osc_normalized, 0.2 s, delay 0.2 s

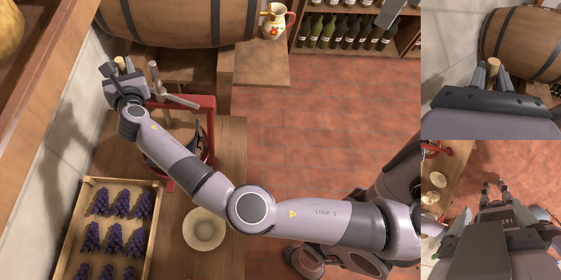R 342 5 643, 0 0 -100, 0 -100 0, 94. L 741 437 476, 92 -36 -17, -37 -93 0, 26. Camera 215 577 987, 37 -29 -88, -65 -76 -2

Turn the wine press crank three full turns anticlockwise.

[0.000, 0.000, 0.000, 0.000, 0.000, 0.000, -1.00, -0.189, 0.116, 0.007, 0.048, 0.171, 0.120, 0.64]
